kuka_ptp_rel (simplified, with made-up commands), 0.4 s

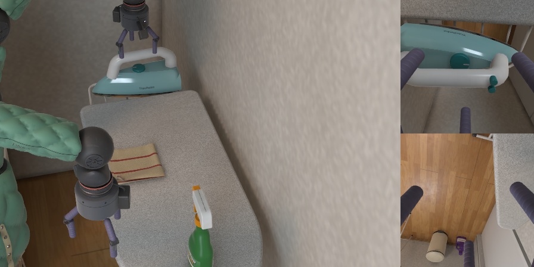R joints -29 27 14 87 -20 63 40, 494 32 1106, 0 0 -100, 0 100 0, 102. L joints 80 4 27 73 -4 57 88, 121 731 1032, 0 0 -100, -24 -97 0, 102. Torso joints 261. Camera 1072 -661 2155, -35 67 -65, 88 48 3

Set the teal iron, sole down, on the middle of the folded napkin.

R: PTP_REL {A1 0.07, A2 -0.04, A3 0.00, A4 0.04, A5 0.01, A6 -0.03, A7 -0.08}
L: PTP_REL {A1 0.91, A2 2.24, A3 -1.08, A4 -2.52, A5 0.49, A6 1.10, A7 -1.76}
